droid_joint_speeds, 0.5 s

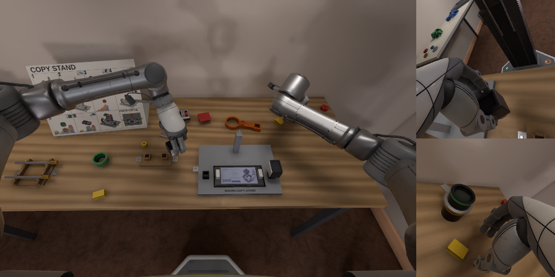R joints 45 43 -52 83 24 -87 94, 738 -362 79, -1 0 -100, 64 -77 0, 42, tips 14 22 135, 25 80 135, 7 81 135, -11 44 72. L joints 64 47 -65 103 114 -83 -82, 520 116 143, 0 0 -100, 83 56 0, 34, tips 14 -25 134, 25 -75 135, 7 -75 135, -11 -47 60. Torso joints 782. Base. Head 0 52. Camera 133 -1 674, 62 0 -79, 0 -100 0

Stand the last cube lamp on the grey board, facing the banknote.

[0.05, -0.21, -0.04, -0.30, -0.07, 0.01, 0.15, 0.59, 0.000, 0.000, 0.000, 0.000, 0.000, 0.000, 0.000, 0.000, 0.000, 0.000, 0.000, 0.000, -0.10, 0.05, -0.03, 0.33, -0.30, 0.52, 0.85, 0.81, 0.000, -0.002, 0.002, 0.000, 0.000, 0.000, 0.000, 0.000, 0.000, 0.000, 0.000, 0.000, 0.000, 0.000, 0.000, 0.000, 0.00, 0.00]
